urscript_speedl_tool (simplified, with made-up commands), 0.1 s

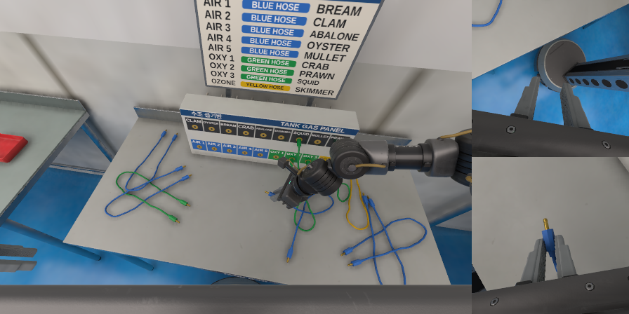R 134 660 312, -41 90 18, 50 5 86, 14. L -491 555 99, 54 84 9, 59 -30 -75, 30. Base. Head 0 54. Camera 791, 0 81 58, 100 0 0

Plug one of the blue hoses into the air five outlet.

right: speedl(in_tool([0.149, 0.060, 0.105, -0.63, 0.05, 1.22]), a=5)
right: rq_move(255)
left: speedl(in_tool([0.000, 0.000, 0.000, 0.00, 0.00, 0.00]), a=5)
left: rq_move(185)
set_base([0.000, 0.000, 0.00])
set_head([0.00, 0.00])
